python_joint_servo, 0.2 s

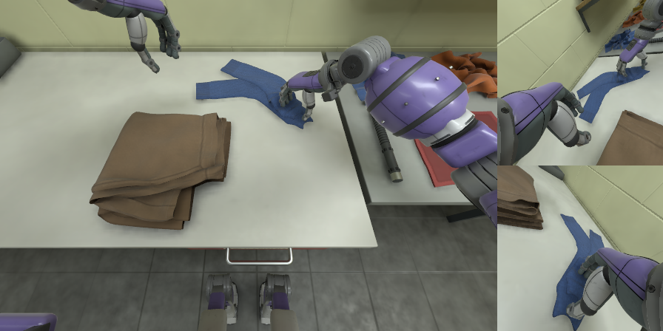R joints 77 40 -51 92 62 -62 -5, 577 -135 826, 0 0 -100, 73 68 0, 63, tips 15 8 124, 21 86 125, 4 86 125, -13 86 121. L joints 129 59 -94 109 81 -58 25, 546 177 1002, 0 0 -100, -87 49 0, 40, tips 15 -20 124, 21 -74 125, 4 -75 125, -12 -75 122. Torso joints 391. Base. Head 0 62. Camera 163 0 1251, 47 0 -88, 0 -100 0
right.servo_j([1.337, 0.702, -0.888, 1.612, 1.080, -1.076, -0.086])
right.gripper.move(0.063)
right.move_thumb(0.015, 0.008, 0.124)
right.move_index(0.021, 0.086, 0.125)
right.move_middle(0.004, 0.086, 0.125)
right.move_ring(-0.013, 0.086, 0.121)
left.servo_j([2.246, 1.028, -1.634, 1.909, 1.419, -1.017, 0.433])
left.gripper.move(0.040)
left.move_thumb(0.015, -0.020, 0.124)
left.move_index(0.021, -0.074, 0.125)
left.move_middle(0.004, -0.075, 0.125)
left.move_ring(-0.012, -0.075, 0.122)
torso.move(0.391)
base.move(0.000, 0.000, 0.000)
head.move(0.002, 1.083)

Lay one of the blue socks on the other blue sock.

right.servo_j([1.337, 0.706, -0.886, 1.619, 1.081, -1.080, -0.083])
right.move_thumb(0.015, 0.007, 0.124)
left.move_thumb(0.015, -0.019, 0.124)
